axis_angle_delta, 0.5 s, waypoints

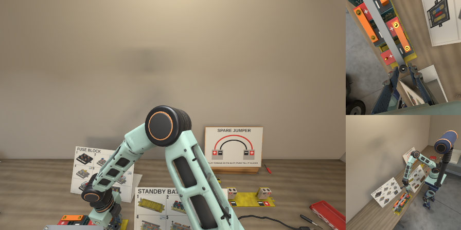R 256 393 122, 0 0 -100, 98 -20 0, 33. Base. Camera 12 135 797, 90 0 -44, 0 -100 0

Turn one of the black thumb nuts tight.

position: 0.0 0.0 0.0; rotation: 0.03 -0.04 1.00 0.9; gripper: 1.1
base: 0.0 0.0 0.0
